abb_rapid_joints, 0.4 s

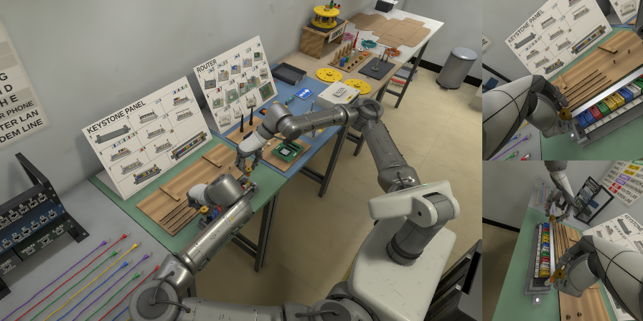R joints 78 67 -62 118 95 -57 6, 609 -133 109, 0 2 -100, 46 89 1, 16, tips 16 32 134, 27 65 135, 7 63 135, -11 46 61. L joints 78 54 -66 128 56 -91 89, 609 105 95, 0 0 -100, -100 0 0, 29, tips 15 -28 134, 26 -73 135, 7 -73 135, -11 -43 71. Torso joints 585. Base. Camera 122 562 995, 43 -57 -71, -77 -64 5
T_ROB_R: MoveAbsJ [77.6,66.8,-61.5,117.9,95.0,-56.9,6.3], vmax, fine, tool0;
T_ROB_R: g_MoveTo 15.9;
T_ROB_R: Set_thumb [15.5,32.2,134.0];
T_ROB_R: Set_index [26.6,65.2,135.5];
T_ROB_R: Set_middle [6.7,63.3,135.5];
T_ROB_R: Set_ring [-10.8,46.1,60.5];
T_ROB_L: MoveAbsJ [78.3,54.5,-66.3,128.2,55.6,-91.0,88.9], vmax, fine, tool0;
T_ROB_L: g_MoveTo 28.9;
T_ROB_L: Set_thumb [14.9,-28.2,134.4];
T_ROB_L: Set_index [25.9,-73.5,135.4];
T_ROB_L: Set_middle [6.5,-73.1,135.5];
T_ROB_L: Set_ring [-10.8,-43.5,71.2];
Set_torso [585.0];
Set_base [0.0,0.0,0.0];

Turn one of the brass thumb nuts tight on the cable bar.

T_ROB_R: MoveAbsJ [76.5,66.8,-61.4,117.8,94.7,-55.7,6.0], vmax, fine, tool0;
T_ROB_R: g_MoveTo 1.4;
T_ROB_R: Set_thumb [18.5,52.0,128.0];
T_ROB_R: Set_index [23.6,54.7,132.4];
T_ROB_R: Set_middle [6.5,55.2,131.4];
T_ROB_R: Set_ring [-10.7,45.3,61.0];
T_ROB_L: g_MoveTo 29.0;
T_ROB_L: Set_thumb [14.4,-28.1,134.4];
T_ROB_L: Set_index [25.9,-73.6,135.5];
T_ROB_L: Set_middle [6.6,-73.3,135.2];
T_ROB_L: Set_ring [-10.8,-43.5,71.3];
Set_base [0.1,0.0,0.0];
